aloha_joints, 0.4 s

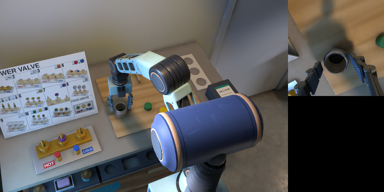R joints -23 29 -10 103 6 48 22, 501 128 71, 0 0 -100, -20 -98 0, 68. Torso joints 348. Base. Camera -262 390 1193, 55 -27 -79, -39 -92 5
[-0.402, 0.514, -0.172, 1.796, 0.109, 0.842, 0.381, 0.49, 0.348, 0.000, 0.000, 0.000]

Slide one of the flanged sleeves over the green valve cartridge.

[-0.401, 0.512, -0.172, 1.800, 0.109, 0.840, 0.380, 0.33, 0.348, 0.000, 0.000, 0.000]
